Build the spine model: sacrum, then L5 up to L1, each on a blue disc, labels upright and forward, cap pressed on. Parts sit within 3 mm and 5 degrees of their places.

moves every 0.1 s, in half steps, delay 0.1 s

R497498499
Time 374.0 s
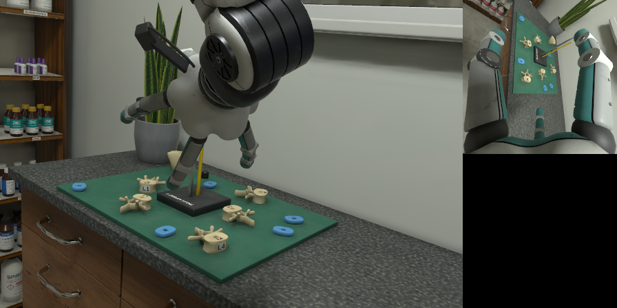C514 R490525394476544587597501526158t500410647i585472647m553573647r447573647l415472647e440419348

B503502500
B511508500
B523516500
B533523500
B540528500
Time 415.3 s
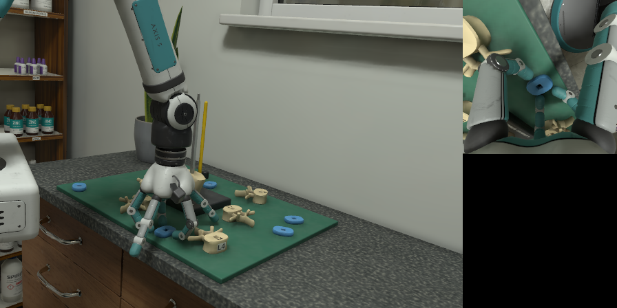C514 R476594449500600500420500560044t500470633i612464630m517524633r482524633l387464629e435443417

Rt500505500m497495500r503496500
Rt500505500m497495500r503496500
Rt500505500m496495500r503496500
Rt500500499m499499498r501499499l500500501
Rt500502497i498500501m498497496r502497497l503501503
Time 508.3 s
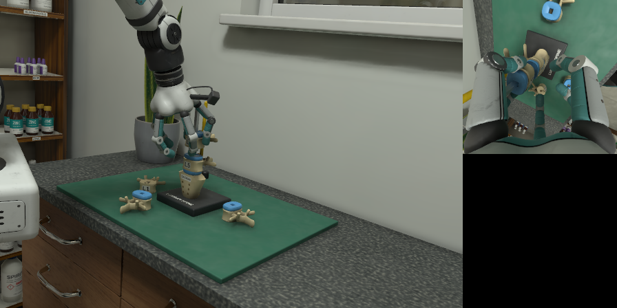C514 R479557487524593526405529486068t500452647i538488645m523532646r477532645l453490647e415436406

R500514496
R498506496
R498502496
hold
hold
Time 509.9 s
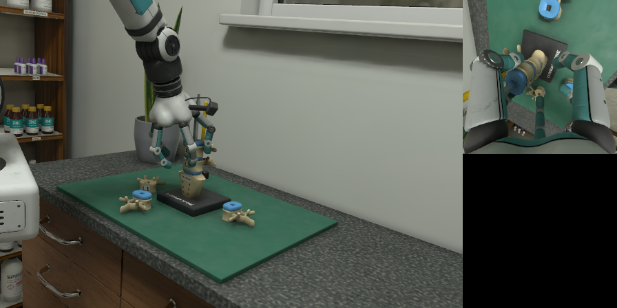C514 R479561487525593526405529486086t500444647i546485646m529539646r472539646l446486647e417437408

Rt500496500i509497500l496497500
Rt500500499l499499500
Rt500501500
Rl501500500
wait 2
R497496495
R495492491
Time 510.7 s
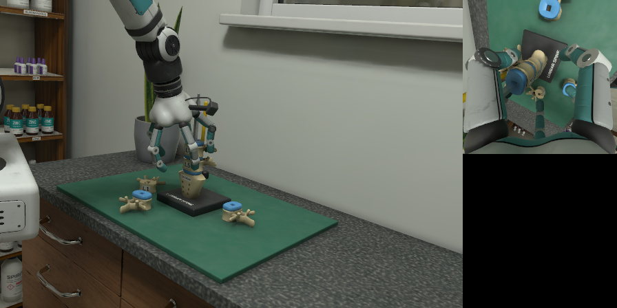C514 R479561487525593526405529486105t500439647i558481646m536549647r465549646l442481647e417437408

R490484485
R483478480
R474476468501504502500
R471476457500510504500t500502500i498501500m499499500r501498500l501500500
R476478449501520511500t500505500i495502500m497496500r503495500l505501500
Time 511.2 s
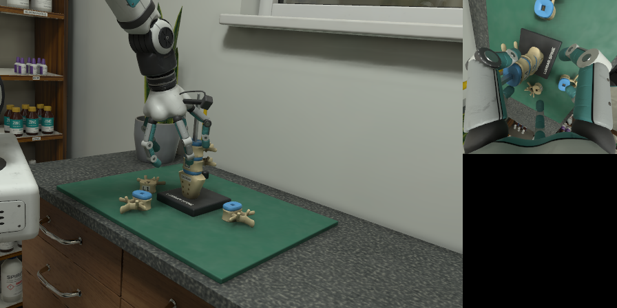C514 R475557482524593526405528487105t500439647i558481646m536549647r465549646l442481647e412435402

R485484449503532514500t500508500i492503500m495494500r505493500l508502500
R500494453502542517500t500510500i490503500m494492500r506491500l510503500
R516502458501550520500t500510500i495502500m494492500r503496500l510503500
R533508465500556522500t500505500i495501500m497496500r503496500l505502500
R548514471499558521500i498500500m499498499r501498500
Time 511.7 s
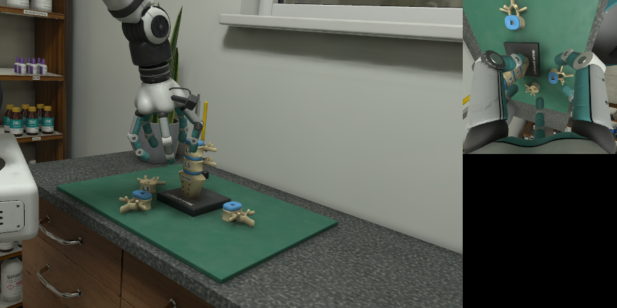C514 R473555470519596521403515520085t500450647i549484647m530541647r470541647l452484647e406435395

R561520479499558519500t500506499i491503499m495493498r506492499l508503498
R568526487498558517500t500502500i499500500m499498500r501499500l502501500
R571530494496558518500t500502500i498501500m499498500r501499500l502501500
R575534501495558516500t500498500i501500500m501502500r499502500l498499500
R575538510496558513500m501501500l499499500
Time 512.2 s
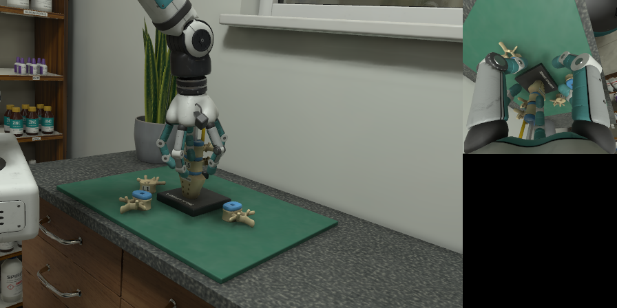C514 R489561465510599511427500568074t500455647i544486646m526536646r473537646l457486647e421437406

R571542519495558512500
R563546526494554510500
R556548529493546508500
R542544528494536505500
R527536522496524502500
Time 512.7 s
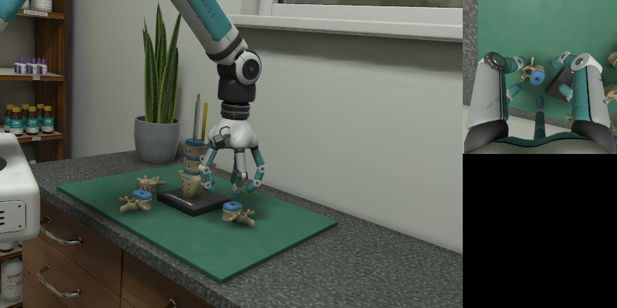C514 R507573471501600502470499595077t500453646i544486646m527537646r473538646l456486646e442448421

R513524511500512500500
R505514504500504500500
hold
R499500498
R499500498502500499500
